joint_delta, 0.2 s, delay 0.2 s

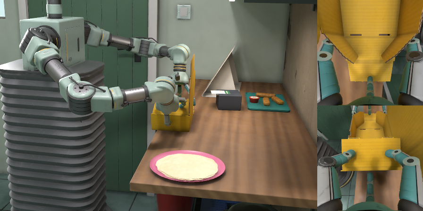R joints 58 39 -56 78 -90 83 -151, 555 -113 86, -3 82 -57, 87 -26 -42, 80, tips 0 -48 146, 42 24 146, -41 24 147. L joints 71 40 -73 89 -123 96 -130, 544 174 40, 2 -30 -95, -84 -52 14, 142, tips 0 88 143, 75 -45 144, -76 -44 144. Torso joints 345. Base. Camera 808 -1656 558, -18 94 -28, 98 20 2

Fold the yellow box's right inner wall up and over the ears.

R524488474525459493560499t500500500i500500500m500499500 L493501504498503493500500t500493503i494505504m506504503
